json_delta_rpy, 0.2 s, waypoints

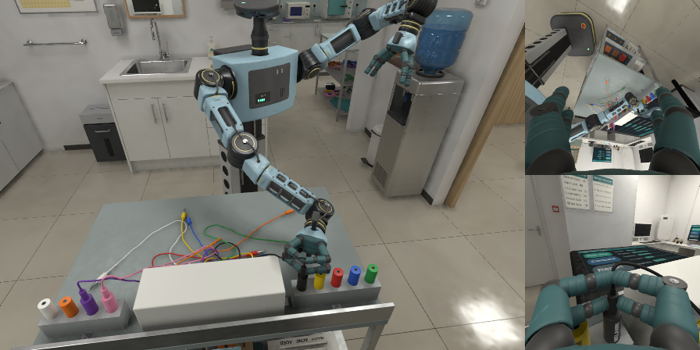R 690 -345 144, 56 -83 2, -83 -56 3, 0, tips 19 -4 106, 19 5 107, -19 11 107, -19 -11 106. L 451 229 446, -1 -41 -91, 100 -3 0, 112, tips 19 66 131, 19 -66 131, -19 -66 131, -19 66 131. Base. Camera 991 -684 734, -66 49 -57, 60 80 -1

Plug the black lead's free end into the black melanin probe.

{"right": {"position": {"x": 0.4, "y": 0.3, "z": -7.2}, "rotation": {"roll": 0.1, "pitch": 0.1, "yaw": 0.0}, "thumb": {"thumb_x": 0.0, "thumb_y": 13.8, "thumb_z": -13.6}, "index": {"index_x": 0.0, "index_y": -20.6, "index_z": -23.7}, "middle": {"middle_x": 0.0, "middle_y": -22.0, "middle_z": -23.0}, "ring": {"ring_x": 0.0, "ring_y": 21.8, "ring_z": -21.9}}, "left": {"position": {"x": 1.4, "y": -0.6, "z": -0.3}, "rotation": {"roll": 0.1, "pitch": 0.1, "yaw": 0.0}}}
